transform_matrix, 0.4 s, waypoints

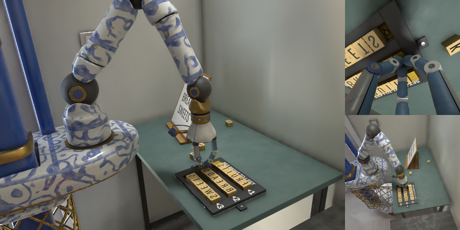R 365 -205 45, 0 0 -100, 87 50 0, 2, tips 0 -7 147, 9 5 147, -9 5 147. Base. Camera -47 -863 523, 40 84 -36, 88 -46 -8
matrix: -0.496 0.868 0.003 0.365 0.868 0.496 0.001 -0.205 0.000 0.003 -1.000 0.045; gripper: 0.002; thumb: 0.000 -0.007 0.147; index: 0.009 0.005 0.147; middle: -0.009 0.005 0.147
base: 0.000 0.000 0.000

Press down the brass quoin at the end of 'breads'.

matrix: -0.496 0.868 0.000 0.365 0.868 0.496 -0.007 -0.205 -0.006 -0.004 -1.000 0.041; gripper: 0.001; thumb: 0.000 -0.001 0.145; index: 0.001 0.001 0.144; middle: -0.002 0.001 0.144
